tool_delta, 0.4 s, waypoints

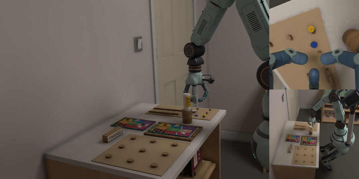R 267 381 1332, 0 100 -1, -98 0 -20, 24, tips 0 -20 133, 17 10 132, -17 10 133. Base. Camera 1253, -2 22 98, 100 7 0

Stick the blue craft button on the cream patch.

R500500537500499499501t500499500i500500499m499500500 B500500500
